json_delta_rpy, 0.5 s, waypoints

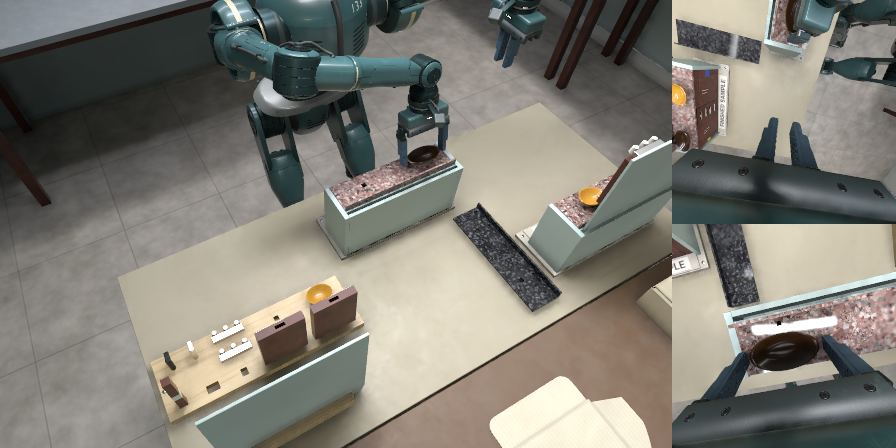R 409 91 186, 24 0 -97, 1 -100 0, 102. L 397 282 381, 0 0 -100, -100 0 0, 18. Base. Camera 1047 -494 1039, -52 28 -81, 48 88 0

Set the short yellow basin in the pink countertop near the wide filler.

{"right": {"position": {"x": 21.9, "y": -51.9, "z": 37.5}, "rotation": {"roll": 0.5, "pitch": 0.0, "yaw": -0.2}, "grip": 0.73}, "left": {"position": {"x": 0.2, "y": 0.1, "z": 0.1}}, "base": {"forward": 0.1, "left": 0.3, "turn_left": 0.0}}
